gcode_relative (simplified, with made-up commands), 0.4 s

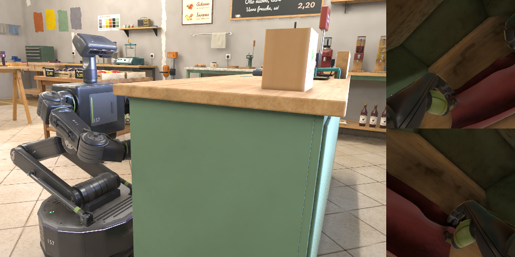R 586 -16 416, 0 1 -100, 100 0 0, 20, tips 15 29 124, 21 64 124, 4 65 125, -12 61 122, -27 63 109. L 571 211 451, 16 1 -99, -99 -1 -16, 0, tips 16 -39 124, 22 -53 126, 4 -53 125, -13 -47 122, -27 -49 110. Camera 1068 -929 948, -46 86 -23, 88 48 2

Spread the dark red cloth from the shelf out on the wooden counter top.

T1 G91 G1 X5.0 Y0.6 Z-0.5 A0.0 B0.0 C0.0 S22.1
T1 M100 (middle) 0.0 -1.4 0.8
T1 M100 (ring) 0.0 -1.2 0.0
T1 M100 (little) -0.2 -1.3 0.0
